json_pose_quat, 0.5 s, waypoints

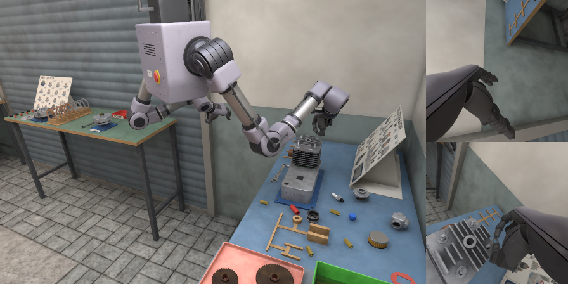R 540 -240 207, 2 4 -100, 55 83 4, 5, tips 15 31 108, 22 56 110, 5 46 63, -12 43 56, -28 40 51. L 344 282 169, 24 63 -74, -96 26 -8, 96, tips 15 12 123, 26 -105 124, 5 -106 125, -16 -106 122, -40 -102 103. Base. Camera -396 -986 707, 44 80 -42, 86 -50 -6
{"right": {"position": [0.540, -0.240, 0.207], "rotation": [0.003, 0.289, 0.957, 0.020], "gripper": 0.005, "thumb": [0.015, 0.031, 0.108], "index": [0.022, 0.056, 0.110], "middle": [0.005, 0.046, 0.063], "ring": [-0.012, 0.043, 0.056], "little": [-0.028, 0.040, 0.051]}, "left": {"position": [0.344, 0.282, 0.169], "rotation": [0.311, -0.578, 0.731, 0.187], "gripper": 0.096, "thumb": [0.015, 0.012, 0.123], "index": [0.026, -0.105, 0.124], "middle": [0.005, -0.106, 0.125], "ring": [-0.016, -0.106, 0.122], "little": [-0.040, -0.102, 0.103]}, "base": [0.000, 0.000, 0.000]}

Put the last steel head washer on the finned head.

{"right": {"position": [0.541, -0.239, 0.203], "rotation": [0.002, 0.285, 0.958, 0.020], "gripper": 0.000, "thumb": [0.016, 0.037, 0.106], "index": [0.021, 0.051, 0.107], "middle": [0.005, 0.045, 0.063], "ring": [-0.012, 0.042, 0.056], "little": [-0.027, 0.040, 0.051]}, "left": {"position": [0.345, 0.281, 0.169]}}
